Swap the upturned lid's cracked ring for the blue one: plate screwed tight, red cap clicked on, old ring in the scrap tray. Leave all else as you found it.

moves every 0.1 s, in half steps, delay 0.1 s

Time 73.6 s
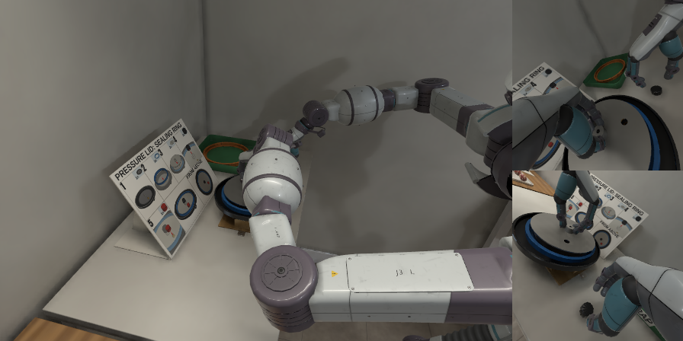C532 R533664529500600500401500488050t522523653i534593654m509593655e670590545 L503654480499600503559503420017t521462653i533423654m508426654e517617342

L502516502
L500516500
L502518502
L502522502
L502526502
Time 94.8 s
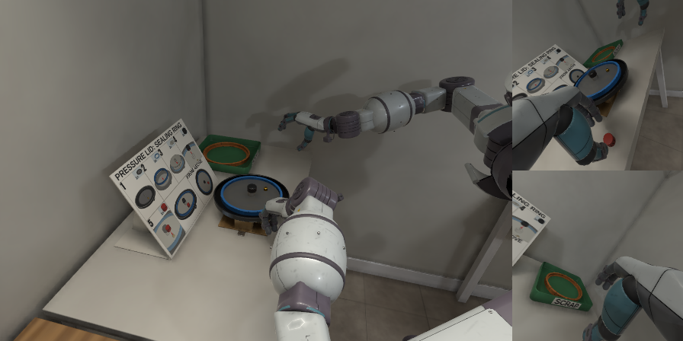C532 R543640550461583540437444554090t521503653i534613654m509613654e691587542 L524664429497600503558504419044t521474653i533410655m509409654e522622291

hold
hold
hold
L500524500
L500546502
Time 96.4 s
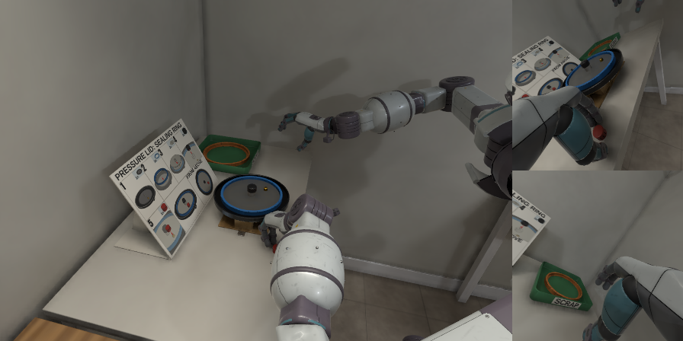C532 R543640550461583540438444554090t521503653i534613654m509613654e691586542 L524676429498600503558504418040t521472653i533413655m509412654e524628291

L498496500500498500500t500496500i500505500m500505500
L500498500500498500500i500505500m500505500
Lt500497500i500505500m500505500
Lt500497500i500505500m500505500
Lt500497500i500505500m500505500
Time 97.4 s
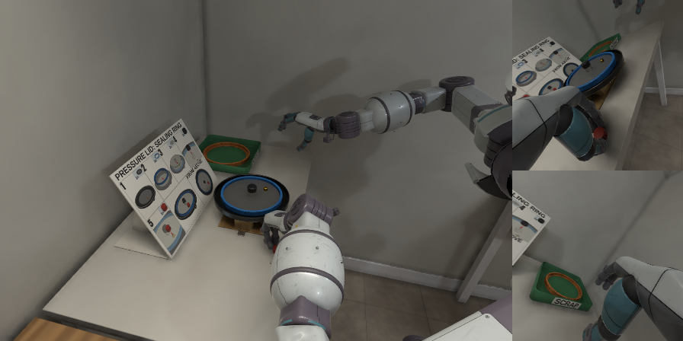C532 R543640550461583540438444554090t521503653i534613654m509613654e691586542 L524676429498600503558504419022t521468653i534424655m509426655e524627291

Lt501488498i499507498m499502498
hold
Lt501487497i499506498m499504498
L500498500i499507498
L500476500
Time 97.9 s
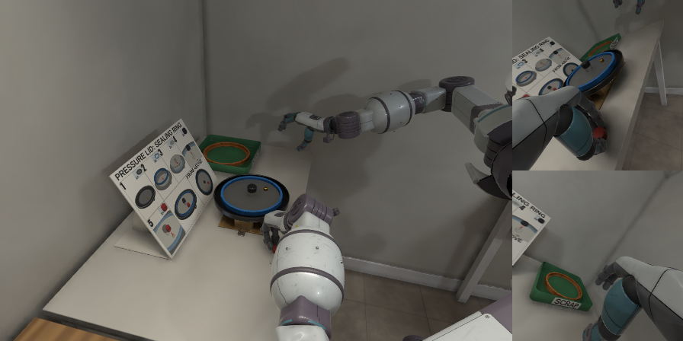C532 R543640550461583540438444554090t521503653i534613654m509613654e691586542 L524676429498600503558504419019t521465653i534425655m508426654e524627291

L500450500t502487497
L500422500i499508498m500505498e482458507
L500406502t502486496e478446510
L499398514i498509497e475444523
L498404532t502484496m500506498e475450544
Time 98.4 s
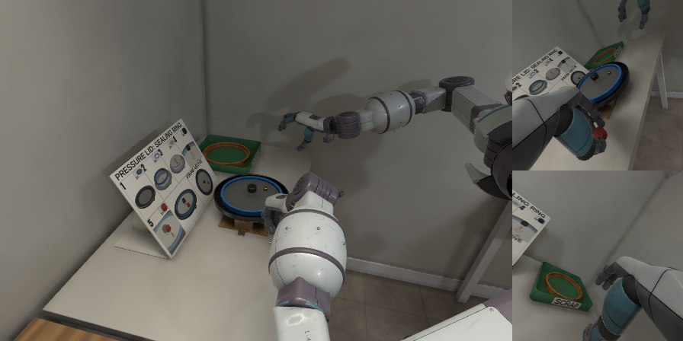C532 R543640550461583541438444554090t521503653i534613654m509613654e691586542 L523652431497600504558505419018t521465653i534425655m509426654e520617293

L494430562i498510497e473466572
L488460589e477482595
L487486604e483494605
L486494607e489496606
L489500606e493498605
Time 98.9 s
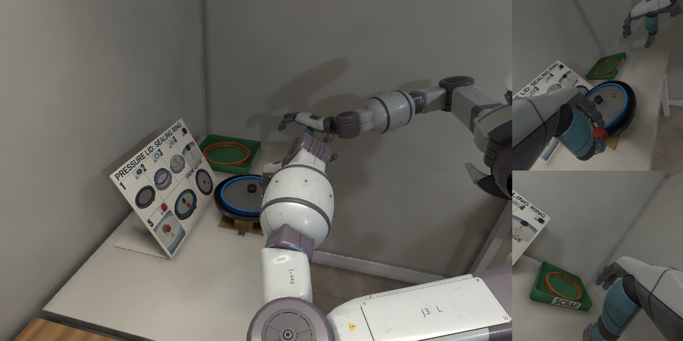C532 R543640550461583541438444554090t521503653i534613654m509613654e691586542 L520645453498600503558503419018t521464653i534426655m509426654e514611318

L489498606e500498602
L487498605e505496599
L487500605e509494598
L488514598e513502588
L489522584e514508572
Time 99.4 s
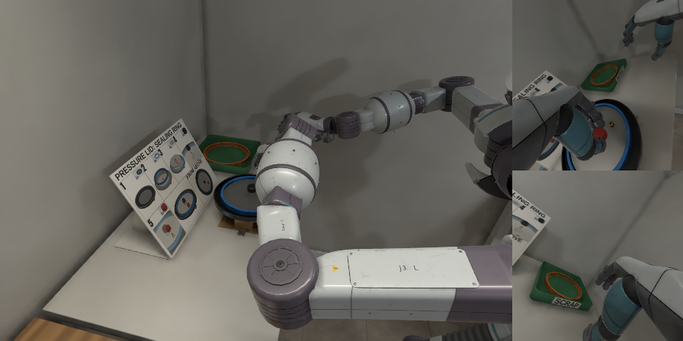C532 R543640550461583541438444554090t521503653i534613654m509613654e691586542 L517646483498600502558503419018t521464653i534426655m509426654e515610345

L492536549e512518539
L497542516e508524510
L498528500e503518495
L499512496
hold
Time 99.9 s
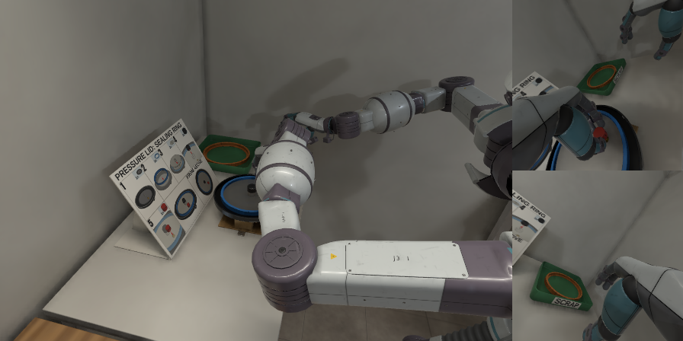C532 R543640550461583541438444554090t521503653i534613654m509613654e691586542 L516652487498600503558504419018t521464653i534426655m509426654e517614350

L500502500
hold
Lt503484495i498510496
L498506500t504476493i497514495m499510496
L498514502t505471490i497517493m499512494
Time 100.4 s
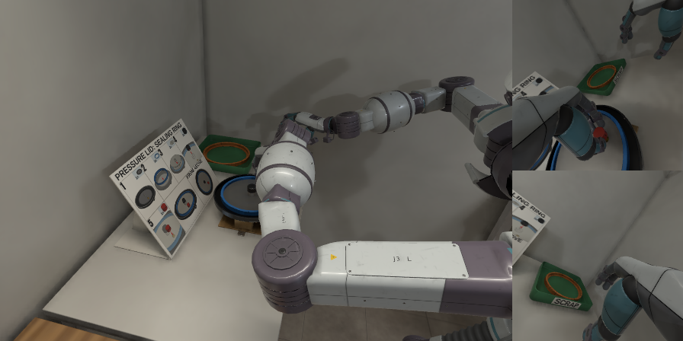C532 R543640550461583540438444554090t521503653i534613654m509613654e691586542 L516653488498600503558504419017t521464653i534426655m509427654e517614350

L498520502t505469490i496518494m499513494
L498520502
L498518502
L500516500t504476492i498516494m500509496
L500512500t503478493i498515495m500508497
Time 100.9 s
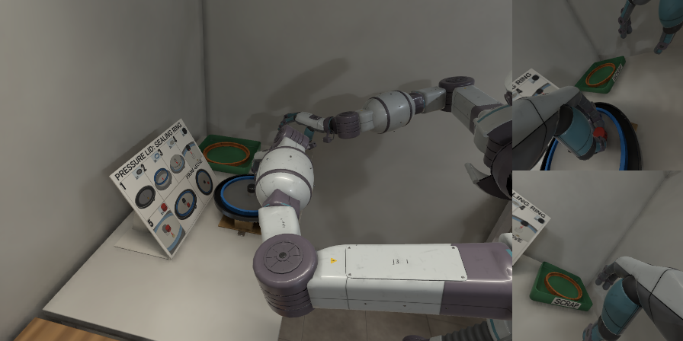C532 R543640550461583540438444554090t521503653i534613654m509613654e691586542 L516658488498600503558504419017t522464653i534426655m508428654e518617350

hold
Lt503476493
Lt503473492i497516494m500510496
Lt504470490i497518493m500512495
L500506500t504469489m499512494
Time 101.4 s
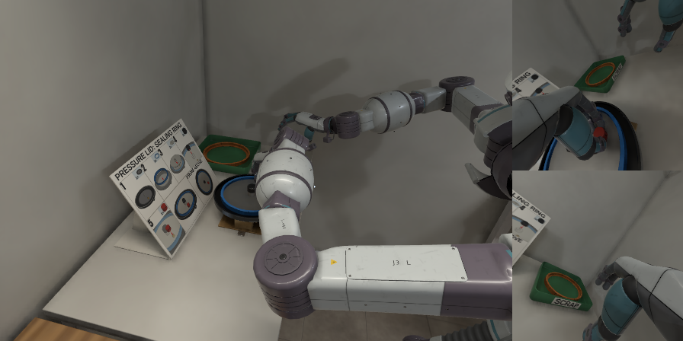C532 R543640550461583540438444554090t521503653i534613654m509613654e691586542 L516658488498600503558504419017t521464653i535426655m509427654e518617350

L500510500i496518493
L500514500
L500518502
L498518502
L498518502
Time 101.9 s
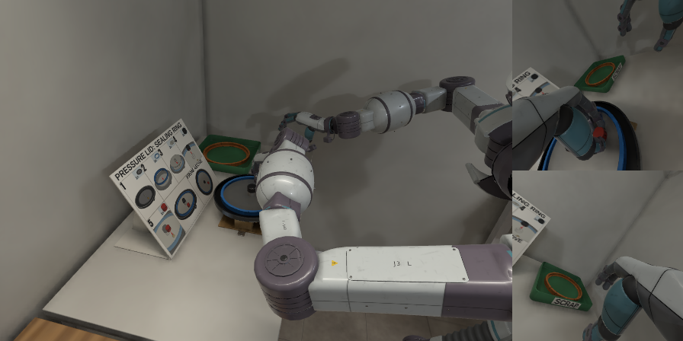C532 R543640550461582541438444554090t521503653i534613654m509613654e691586542 L516658488497600504558504419016t520464653i535427655m508428654e518618350

hold
hold
L500510502
L500504502
L500498502e498492500
L500494502e498490500
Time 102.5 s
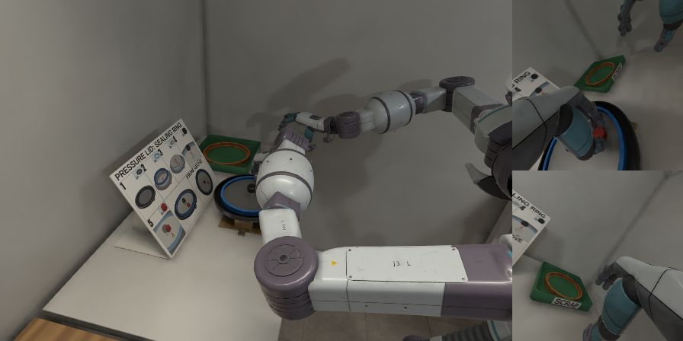C532 R543640550461583540438444554090t521503653i534613654m509613654e691586542 L516658488498600503558504419016t520464653i535427655m508428654e518617350

L500494502
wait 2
L500498500t503484496i498509497m500506498
L500500500500502500500t499500500i500501500m500501500
Lt500501500i500499500m500499500
L500500500500500500500
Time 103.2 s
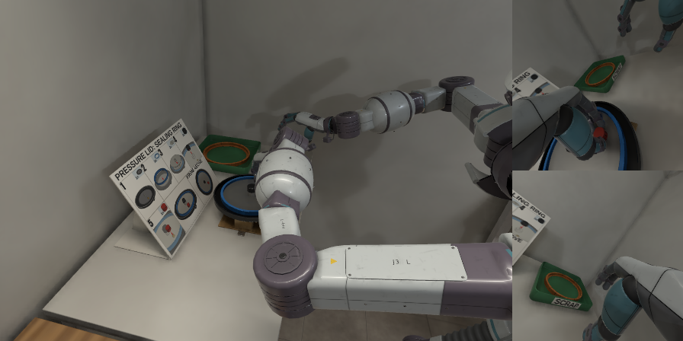C532 R543640550461583540438444554090t521503653i534613654m509613654e691586542 L515658488498600503558504418019t520466653i535426655m508427655e518617350

L500500500500498500500t500500499i500499499m500499499
L500496500
L500478500t500504500i500495500m500495500
L500454500t501507500i500488500m500489500
L499434494t501509500i499487500m500487500e490464498
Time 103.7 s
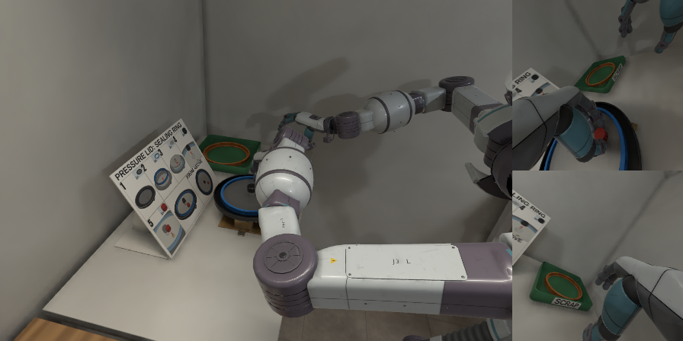C532 R543640550461583540438444554090t521503653i534613654m509613654e691586542 L515653488498600503558504419029t520470653i535420655m508421654e518615350

L495428483502498502500t501509500i499488500m501487500e486460487
L485442454505494507500i499492500m501491500e484474456
L474466425508490510500t500503500e485492423
L466486405510488512500t500500501e487506402
L465496399510488512500t500499500e493514394
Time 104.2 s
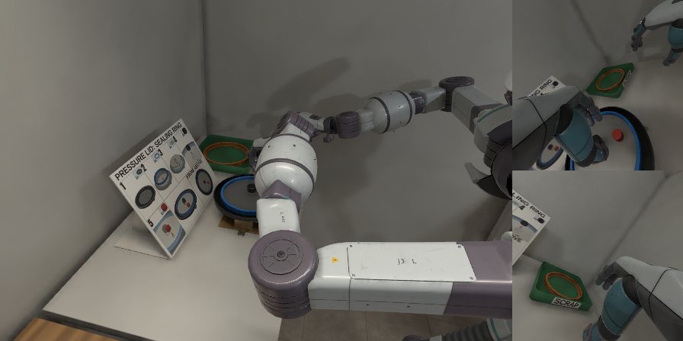C532 R543640550461583540438444554090t521503653i534613654m509613654e691586542 L511640477491599508562512423051t521478653i534407655m509407654e514609335

L467502400510486512500e499516394
L467500401510486512500e505512395
L465502401507488514500e509512394
L465502399507488514500e515514395
L465502399510486512500e520512392
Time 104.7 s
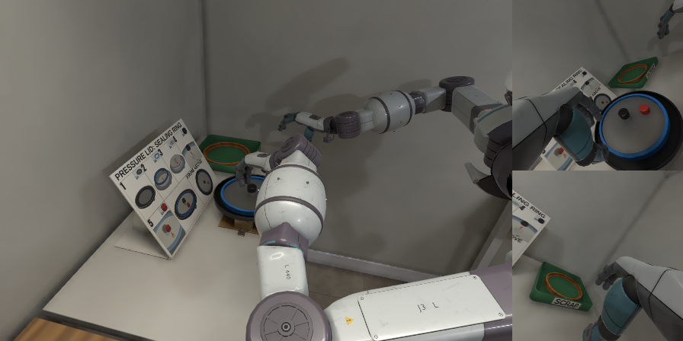C532 R543640550461583540438444554090t521503653i534613654m509613654e691586542 L501640447476596516569528433050t521477653i534407655m509407654e516614306

L465502399510486512500e525510395
L467502400509486514500e531510396
L467502401509486514500e535506399
L467502401510488512500
L465504399510488512500
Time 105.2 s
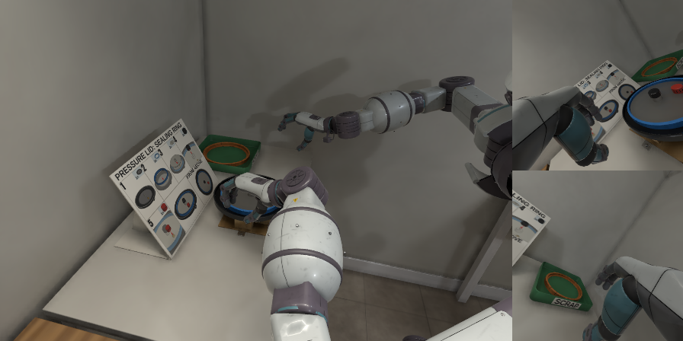C532 R543640550461583540438444554090t521503653i534613654m509613654e691586542 L492640422463591522572542445050t521477653i534407655m509407654e525616277

L465502401509486514500e550502406
L468502408507488514500e548496416
L476502426506490509500e540496433
L482502447505492507500e530498453
L489500473
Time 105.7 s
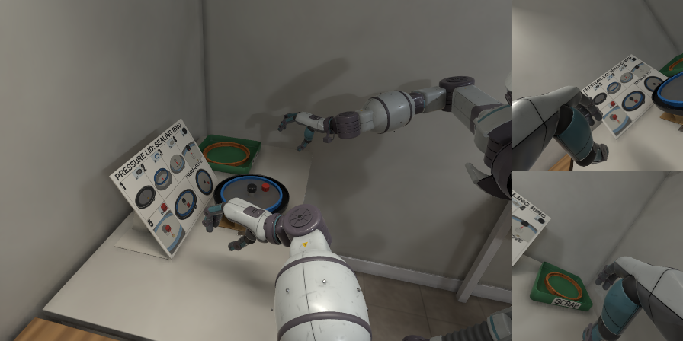C532 R543640550461583540438444554090t521503653i534613654m509613654e691586542 L484640398451584524572554457050t521477653i534406655m509407654e537616257

hold
hold
hold
hold
hold
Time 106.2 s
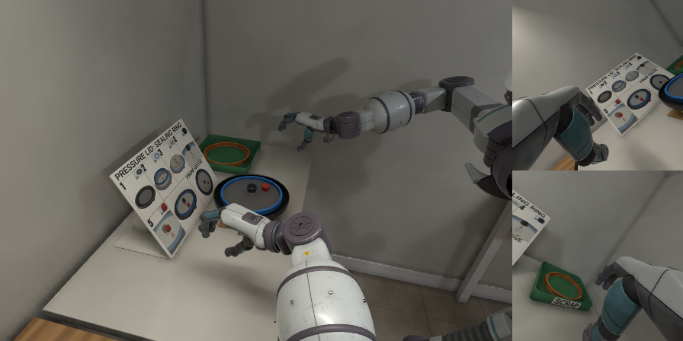C532 R543640550461583540438444554090t521503653i534613654m509613654e691586542 L483640397451584524572555457050t521477653i534406655m509407654e538616256

hold
hold
hold
hold
hold
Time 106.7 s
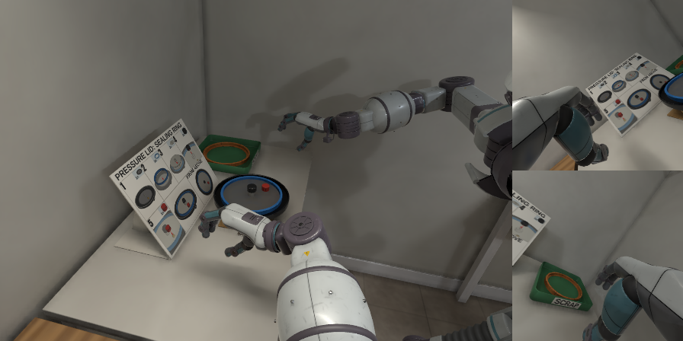C532 R543640550461583540438444554090t521503653i534613654m509613654e691586542 L483640397451584524572555457050t521477653i534406655m509407654e538616256

hold
hold
hold
hold
hold
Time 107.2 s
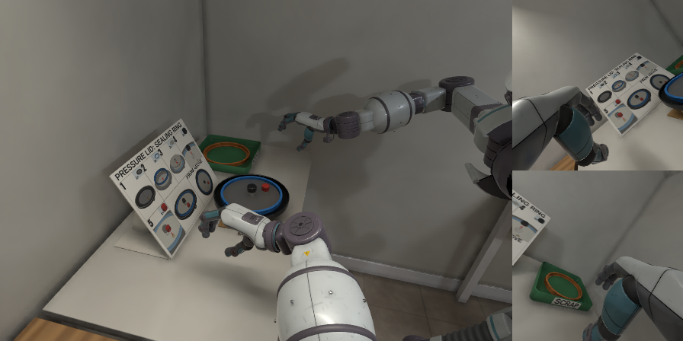C532 R543640550461583540438444554090t521503653i534613654m509613654e691586542 L483640397451584524572555457050t521477653i534406655m509407654e538616256

done
